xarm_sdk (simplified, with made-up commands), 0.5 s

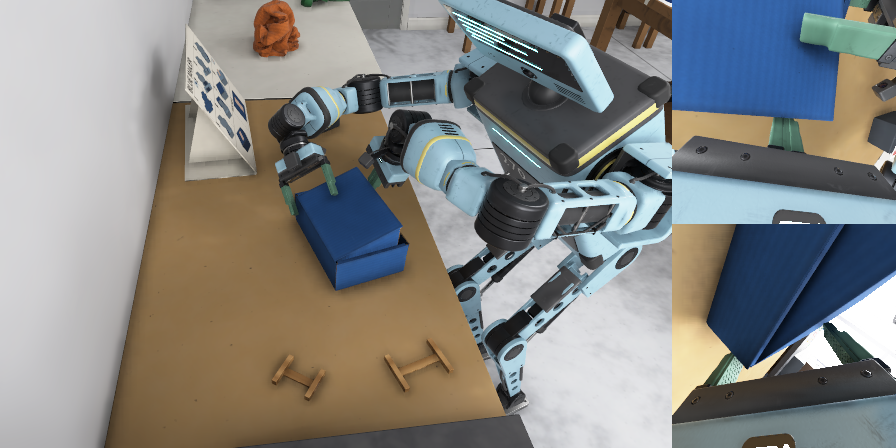R 605 -140 84, -1 85 -53, -71 36 60, 104. L 469 -119 103, 20 -33 -92, 0 -94 34, 0. Base. Camera 941 747 841, -31 -69 -66, -92 38 3
right.set_servo_cartesian([605.1, -140.5, 84.4, 131.0, 36.7, -151.7])
right.set_gripper_position(807)
left.set_servo_cartesian([469.2, -119.4, 102.9, 159.7, -10.9, 4.3])
left.set_gripper_position(0)
base.move(0.0, 0.0, 0.0)

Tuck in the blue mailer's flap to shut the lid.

right.set_servo_cartesian([609.1, -141.4, 68.9, 131.9, 36.5, -150.0])
right.set_gripper_position(803)
left.set_servo_cartesian([452.1, -119.5, 127.4, 159.7, -5.6, 3.3])
left.set_gripper_position(3)
base.move(0.1, 0.1, 0.0)
